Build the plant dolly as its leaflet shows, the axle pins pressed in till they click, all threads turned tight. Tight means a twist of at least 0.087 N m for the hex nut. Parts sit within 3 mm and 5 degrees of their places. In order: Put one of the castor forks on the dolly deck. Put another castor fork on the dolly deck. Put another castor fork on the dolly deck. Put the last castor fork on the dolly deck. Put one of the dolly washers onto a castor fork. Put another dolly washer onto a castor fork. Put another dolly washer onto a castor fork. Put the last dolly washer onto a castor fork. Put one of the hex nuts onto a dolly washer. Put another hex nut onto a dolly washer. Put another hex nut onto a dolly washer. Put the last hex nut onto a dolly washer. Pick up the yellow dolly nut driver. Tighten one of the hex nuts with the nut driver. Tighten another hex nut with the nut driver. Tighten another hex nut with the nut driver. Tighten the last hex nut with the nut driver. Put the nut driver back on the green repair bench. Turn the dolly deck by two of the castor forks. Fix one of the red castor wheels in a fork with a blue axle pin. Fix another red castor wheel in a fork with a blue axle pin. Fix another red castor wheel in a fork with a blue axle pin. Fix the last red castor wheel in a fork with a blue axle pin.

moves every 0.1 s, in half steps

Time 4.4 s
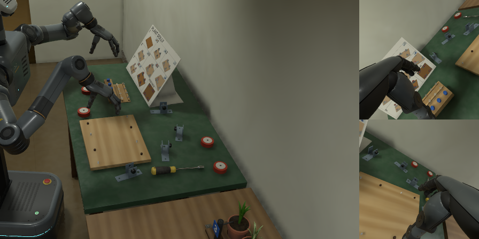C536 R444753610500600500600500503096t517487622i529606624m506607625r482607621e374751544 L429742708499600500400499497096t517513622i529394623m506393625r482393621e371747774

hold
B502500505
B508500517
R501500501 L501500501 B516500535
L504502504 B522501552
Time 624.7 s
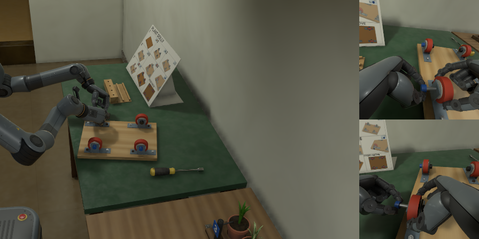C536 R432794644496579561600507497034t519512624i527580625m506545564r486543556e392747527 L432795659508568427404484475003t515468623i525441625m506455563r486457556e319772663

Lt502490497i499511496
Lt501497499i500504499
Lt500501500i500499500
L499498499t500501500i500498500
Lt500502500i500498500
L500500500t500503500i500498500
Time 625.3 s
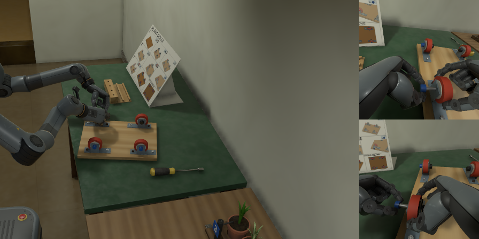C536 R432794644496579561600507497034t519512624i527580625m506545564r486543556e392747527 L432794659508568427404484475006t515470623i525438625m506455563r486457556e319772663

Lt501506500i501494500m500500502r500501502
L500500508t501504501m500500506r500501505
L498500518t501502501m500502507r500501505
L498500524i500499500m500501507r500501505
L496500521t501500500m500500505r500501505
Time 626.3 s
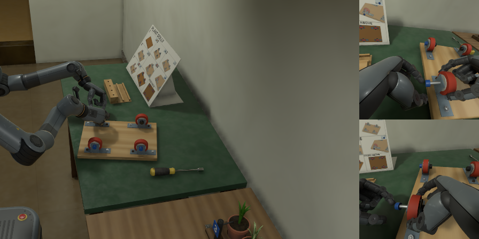C536 R432794644496579561600507497034t519512624i527580625m506545564r486543556e392747527 L427794663508568427404484475014t517475624i525433625m506456575r487460566e315772664

hold
hold
hold
L499502496
L499504493
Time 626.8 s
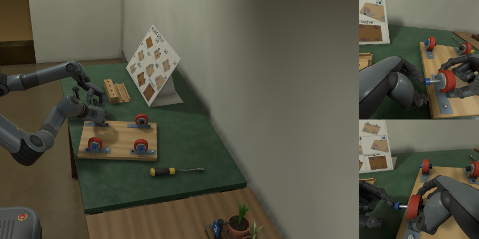C536 R432794644496579561600507497034t519512624i527580625m506545564r486543556e392747527 L426795663508568427404484475014t517475624i525433625m506456575r487460566e314772664

L499504493
L501500493
R500500503 L500496492
L500492492
L499490490
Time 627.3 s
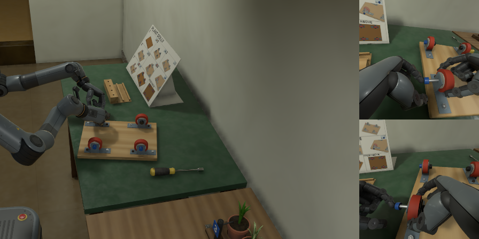C536 R432794644496580561600507497034t518512624i527580625m506545564r486543556e392747527 L426795662508568427405484475014t517475624i525432625m506456575r487460566e314772664

R499500504 L500490486
R497500506 L500494480
R497498506e506492506 L500496475i500502500
R499498507e506494506 L502498470
R497498508 L500498469
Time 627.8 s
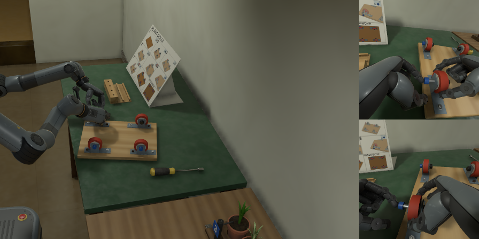C536 R432794645497580560600507497034t518512624i527579625m506545564r486543556e393746528 L426793660509568428405484474014t517475624i525432625m506456575r487460566e313772662

R497498511 L500500466i500502499
R497498511 L502500462497506500500i500503499
R497498514 L502500470
L500500477
R496498516 L500500477i500503500
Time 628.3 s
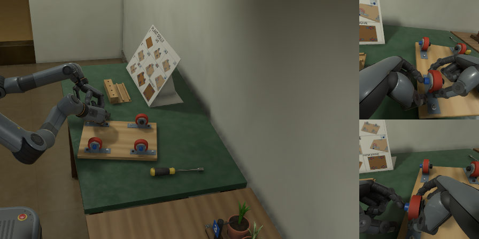C536 R432794645497580560600507496034t516512624i527579625m506545564r486543556e393746529 L426793656509568428405484474014t517475624i525432625m506456575r487460566e313773661

R497498517 L502500473
R497498517t504544487i496457484 L502500470
R496498518 L502500467
R496498518 Li499505500
hold
